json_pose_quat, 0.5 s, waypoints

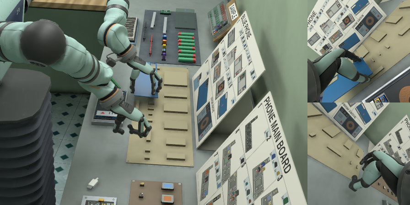R 468 -214 55, 0 0 -100, 98 -18 0, 26, tips 13 13 91, 13 66 92, 5 37 63. L 487 44 55, 2 -1 -100, -100 -3 -2, 58, tips 14 -7 106, 18 -70 108, 3 -84 105. Base. Camera 530 -1356 853, -1 86 -52, 100 4 5
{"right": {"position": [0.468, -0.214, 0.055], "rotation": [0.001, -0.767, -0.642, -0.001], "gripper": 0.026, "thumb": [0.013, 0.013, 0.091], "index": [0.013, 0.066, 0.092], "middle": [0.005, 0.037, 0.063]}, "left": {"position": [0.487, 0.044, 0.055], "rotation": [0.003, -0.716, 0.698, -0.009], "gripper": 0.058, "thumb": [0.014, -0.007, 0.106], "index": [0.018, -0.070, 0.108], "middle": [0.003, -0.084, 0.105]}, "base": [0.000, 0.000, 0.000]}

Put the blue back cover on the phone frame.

{"right": {"rotation": [0.001, -0.768, -0.640, 0.001], "thumb": [0.013, 0.013, 0.090], "middle": [0.005, 0.037, 0.062]}, "left": {"position": [0.407, -0.038, 0.053], "rotation": [0.003, -0.722, 0.692, -0.001], "gripper": 0.043, "thumb": [0.012, -0.027, 0.104], "index": [0.018, -0.069, 0.108], "middle": [0.004, -0.065, 0.104]}}
